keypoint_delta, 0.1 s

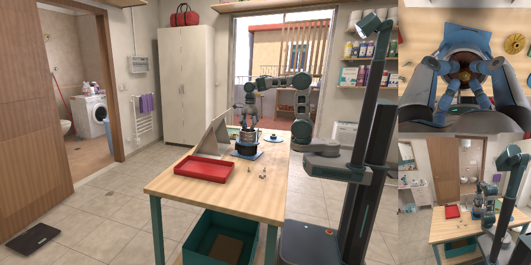R 316 397 1383, 1 100 0, 92 0 38, 32, tips 0 -26 157, 26 0 158, 0 26 157, -26 0 157. Base. Camera 585, 0 29 96, 100 1 0

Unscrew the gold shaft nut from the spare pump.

R500500500505500501495500500t500504500i495500500m500496500r504500500 B500500500
